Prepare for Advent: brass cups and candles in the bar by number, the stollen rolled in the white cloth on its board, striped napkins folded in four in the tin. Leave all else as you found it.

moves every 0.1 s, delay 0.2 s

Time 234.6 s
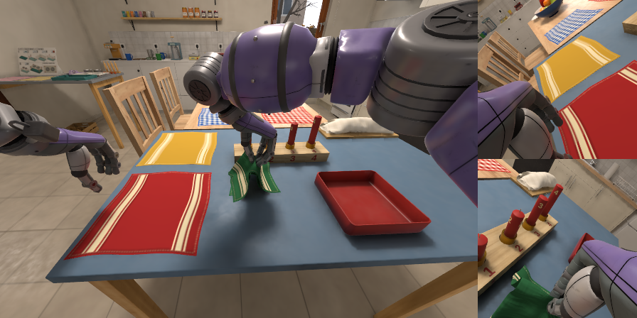C535 R511561338501600500598499521000t513537624i517551625m504549625r487547621e549506292 L426563317500600500502500400040t515481625i521426625m504426625r488425622e377529237

R500483500500491500500
R500486500500491500500
R500489500500493500500
R500494500500496500500
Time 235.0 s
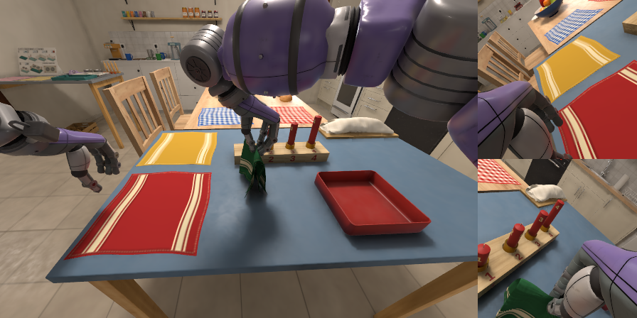C535 R511553338500600500595499532000t513537624i517551625m504549625r487547621e551502290 L426563317500600500502500400040t515481625i521426625m504426625r488425622e377529237

hold
R500500500
hold
hold
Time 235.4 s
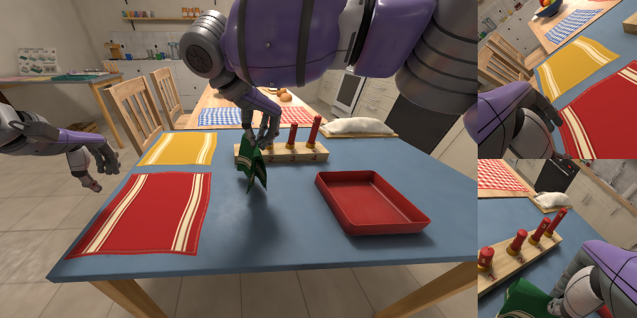C535 R511551338500600500593499537000t513537624i517551625m504549625r487547621e551501290 L425563317500600500502500400040t515481625i521426625m504426625r488425622e377529237

hold
hold
hold
hold
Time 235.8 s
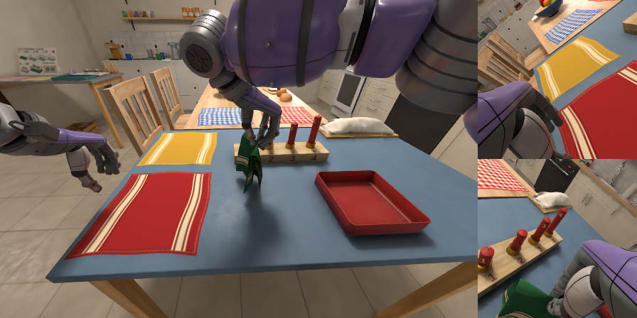C535 R511551338500600500593499537000t513537624i517551625m504549625r487547621e551501290 L426563317500600500502500400040t515481625i521426625m504426625r488425622e377529237

hold
hold
hold
hold
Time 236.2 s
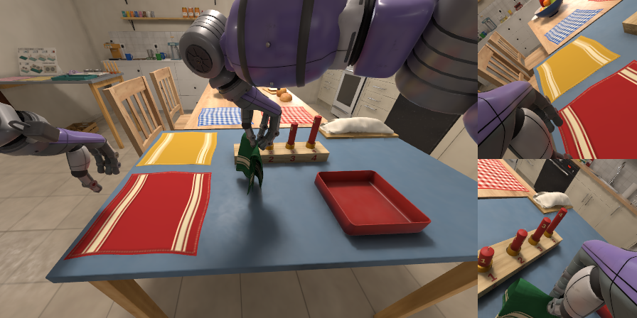C535 R511551338500600500593499537000t513537624i517551625m504549625r487547621e551501290 L426563317500600500502500400040t515481625i521426625m504426625r488425622e377529237

hold
hold
R504498499500497500500
R509496498500494500500
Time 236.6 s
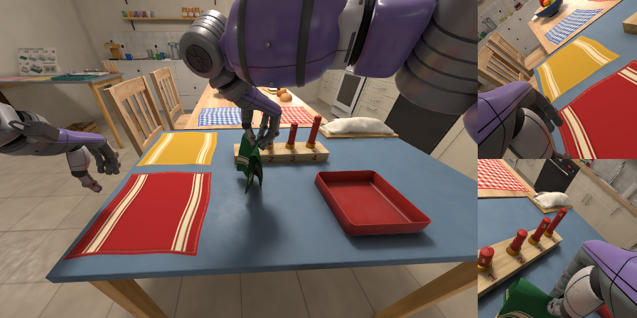C535 R511551338500600500593499537000t513537624i517551625m504549625r487547621e551501290 L426563317500600500502500400040t515481625i521426625m504426625r488425622e377529237

R515494496500491500500
R519492495500488500500
R523490494500485500500
R527490493500484500500
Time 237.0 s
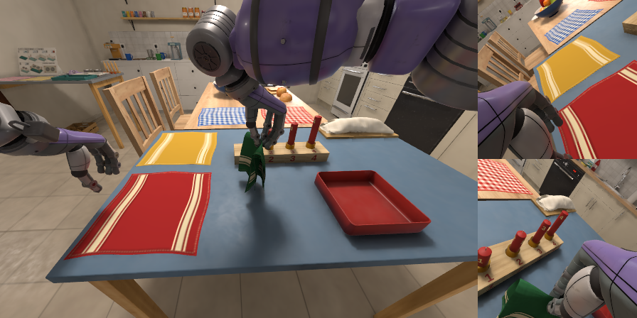C535 R515550337501600500589499545000t513537624i517551625m504549625r487547621e560499288 L425563317500600500502500400040t515481625i521426625m504426625r488425622e377529237

R530490492500483500500
R531491490500483500500e543495481
R530492490500483500500
R529494489499483500500e542507481
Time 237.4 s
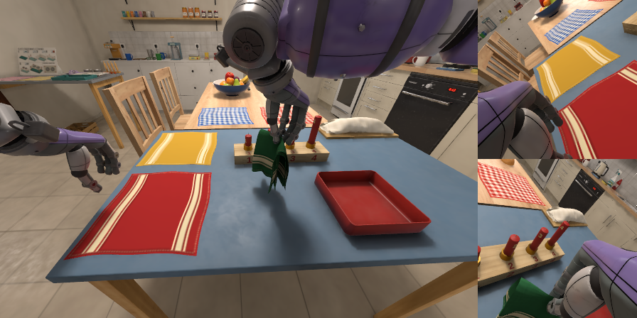C535 R527546334500600501576499565000t513537624i517551625m504549625r487547621e577497282 L426563317500600500502500400040t515481625i521426625m504426625r488425622e377529236

R527496490499483500500e540517484
R526498490500483500500e538523485
R527498489500483500500e537523482
R530499487499483500500e538525478
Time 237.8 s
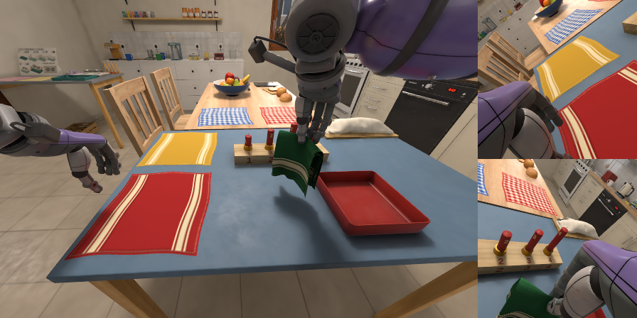C535 R539546332500600500558500581000t513537624i517551625m504549625r487547621e594505277 L426566320500600500502500400040t515481625i521426625m504426625r488425622e377531240

R531500487499483500500e536526475
R532500486500483500500e534527472
R532500486500483500500e531525469
R532500486500483500500e528522466
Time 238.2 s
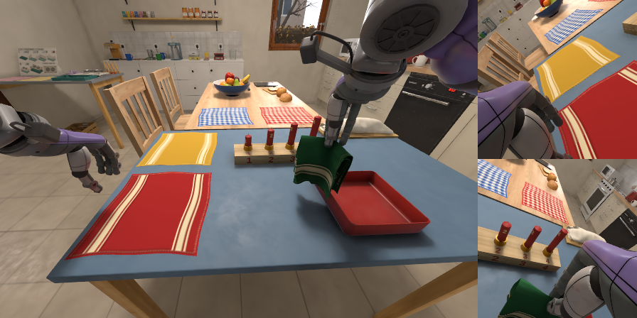C535 R551546327500600500536500593000t513537624i517551625m504549625r487547621e609516267 L426566320500600500502500400040t515481625i521426625m504426625r488425622e377531240

R532501486499482500500e525524466
R531500486499482500500
R528501487499483500500
R524503489500483500500
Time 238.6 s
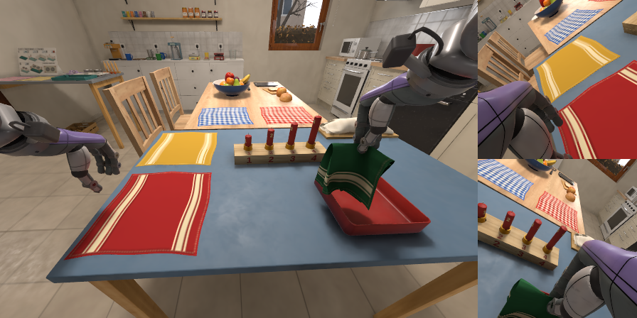C535 R564545321500600500512500599000t514537624i517551625m504549625r487547621e619525253 L426565320500600500502500400040t515481625i521426625m504426625r488425622e377531239

R521511490499487499500
R519520492498491499500
R514526496497494500500
R509528502496495500500
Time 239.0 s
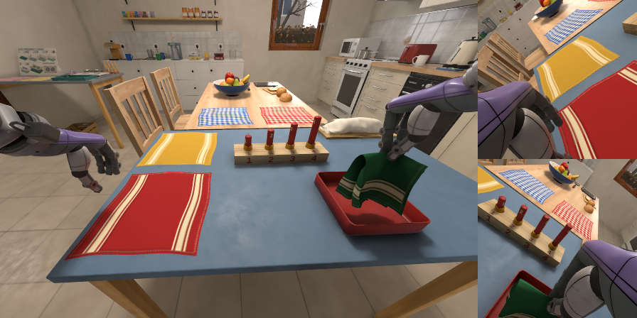C535 R574548316500600499491501600000t514537624i517551625m504549625r487547621e624530241 L426565320500600500502500400040t515481625i521426625m504426625r488425622e377531240

R504524509 L500500500
R501517513497499499500
R499510513
R499507511498500500500
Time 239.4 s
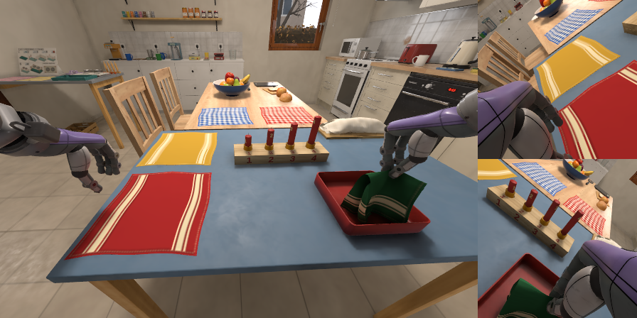C535 R577559318500600495485505599000t514537624i517551625m504549625r487547621e624532240 L426565320500600500502500400040t515481625i521426625m504426625r488425622e377531240

hold
R500501502500500500500
hold
hold
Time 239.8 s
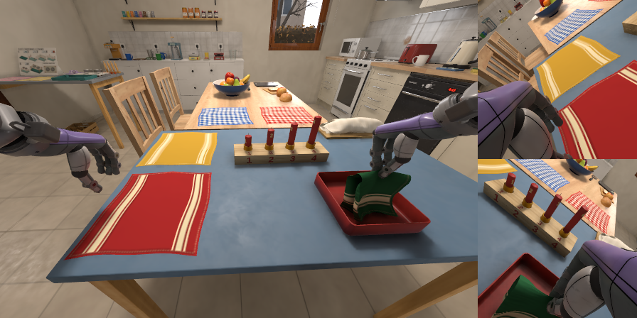C535 R577561321501600493485507599000t514537624i517551625m504549625r487547621e623532243 L426565320500600500502500400040t515481625i521426625m504426625r488425622e377531240

hold
R500500503
R500501507499500500500
R499502511498500499500
R499503514497500499500
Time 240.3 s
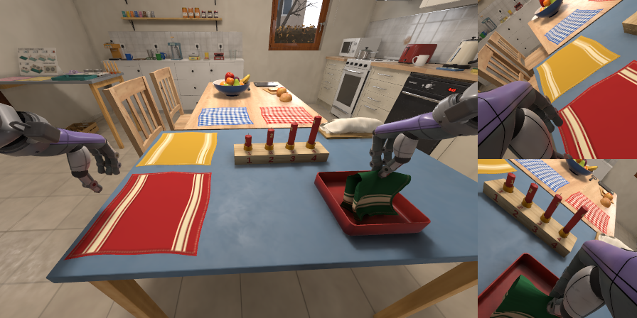C535 R577561322501600493485507599000t514537624i517551625m504549625r487547621e623532244 L426565320500600500502500400040t515481625i521426625m504426625r488425622e377531240

R499504516496500499500
R499505518495500499500
R499506519496500499500
R499507519496500499500
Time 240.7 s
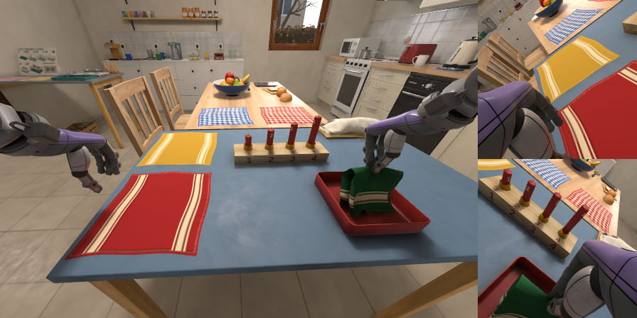C535 R576562328502599488485512598000t514537624i517551625m504549625r487547621e620531251 L426565320500600500502500400040t515481625i521426625m504426625r488425622e377531240

R499507516496500500500
R499507513497500500500e494496512
R500506510498500499500
R500503508498500499500
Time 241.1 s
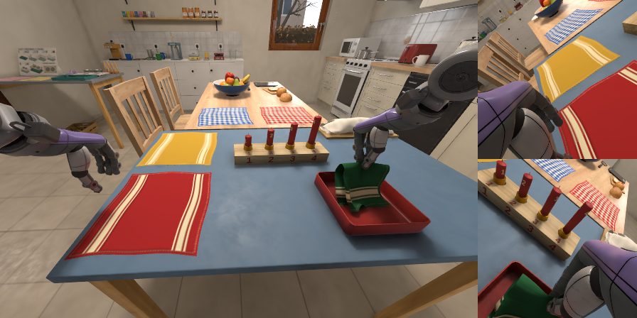C535 R576565335502598482485519597000t514537624i517551625m504549625r487547621e617530258 L426565320500600500502500400040t515481625i521426625m504426625r488425622e377531240

hold
R499501502
R500501500
hold
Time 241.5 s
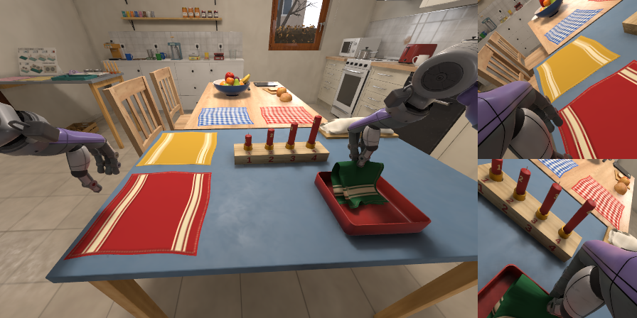C535 R576564335503598479485521597000t514537624i517551625m504549625r487547621e616527258 L426563317500600500502500400040t515481625i521426625m504426625r488425622e377529237

hold
hold
R500499497
R501498494
R501497490499500500500
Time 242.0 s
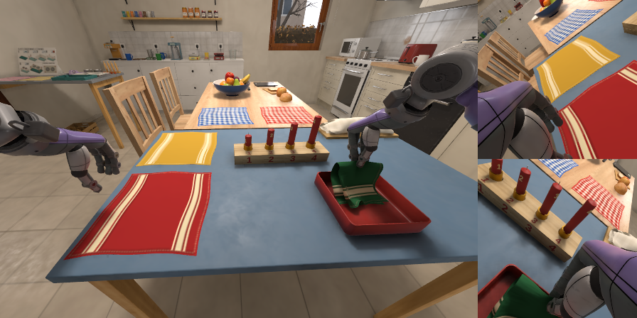C535 R576564334503598479485521597000t514537624i517551625m504549625r487547621e616527258 L426563317500600500502500400040t515481625i521426625m504426625r488425622e377529237

R501498487
R502498485499500500500
R502498483499500500500
R502498482498500500500
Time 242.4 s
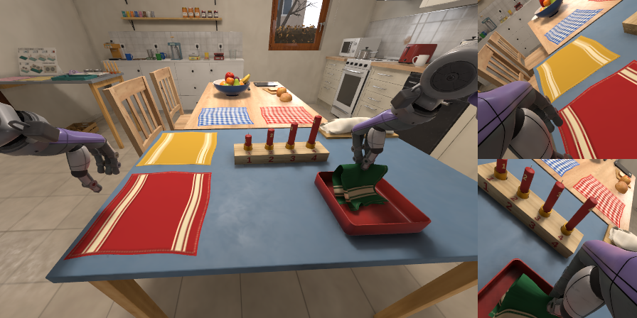C535 R576563329503598478485522596000t514537624i517551625m504549625r487547621e618528255 L426563317500600500502500400040t515481625i521426625m504426625r488425622e377529237

R502499482
R502500483
R501501486499500500500
R501501489
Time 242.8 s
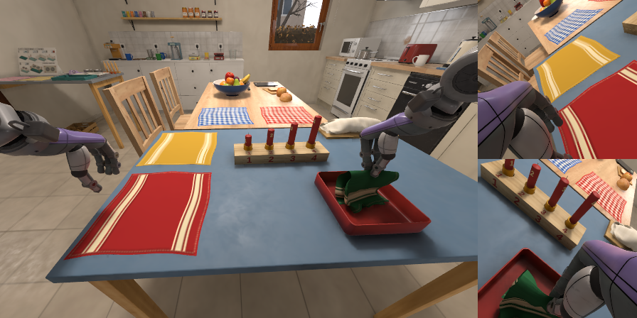C535 R577563322504597477485523596000t514537624i517551625m504549625r487547621e620528250 L426563317500600500502500400040t515481625i521426625m504426625r488425622e377529237

R501501492
R501500495
hold
hold
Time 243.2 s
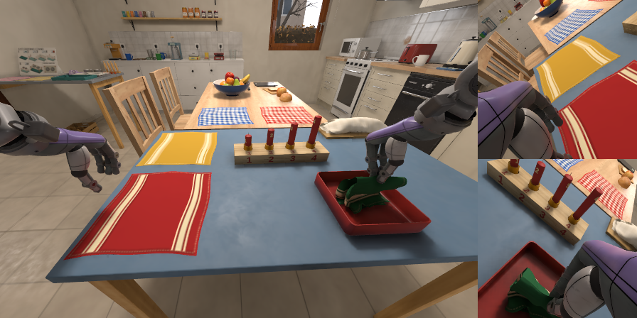C535 R577563319504597476486524596000t514537624i517551625m504549625r487547621e621529247 L426563317500600500502500400040t515481625i521426625m504426625r488425622e377529237

hold
R500497500
R499493499
R499489499501500500500
R499486499
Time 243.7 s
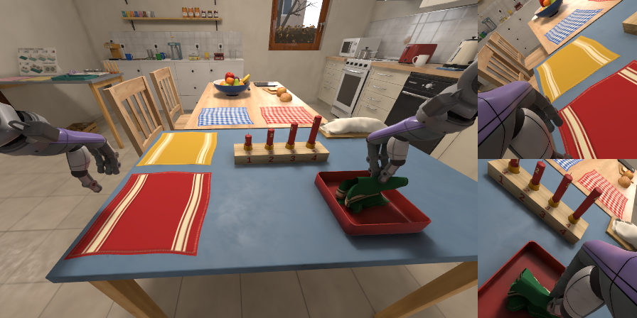C535 R577562318504597476485524596000t514537624i517551625m504549625r487547621e621528247 L426563317500600500502500400040t515481625i521426625m504426625r488425622e377529237

R499483498501500500500
R499481497501500500500
R499479495502500501500
R499481493
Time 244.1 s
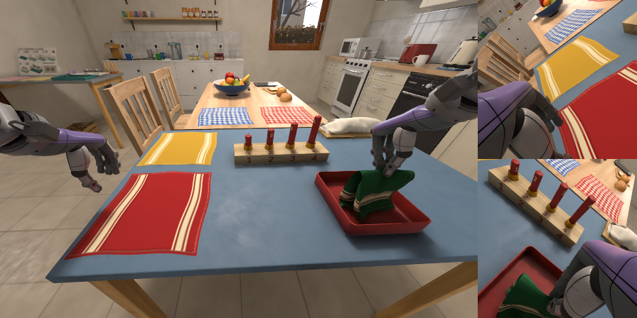C535 R577555318504597478486522596000t514537624i517551625m504549625r487547621e621527248 L426563317500600500502500400040t515481625i521426625m504426625r488425622e377529237

R499483490501500500500
R500485487501500500500
R501487484502500500500
R501489482
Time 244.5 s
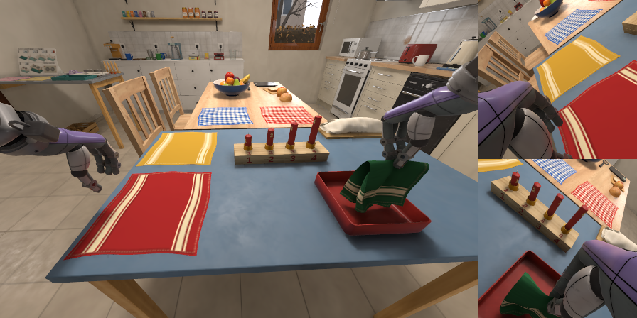C535 R577548314503598480485520597000t514537624i517551625m504549625r487547621e621526246 L425563317500600500502500400040t515481625i521426625m504426625r488425622e377529237

R500492481501500500500
R501493481501500500500
R501497480
R501501481
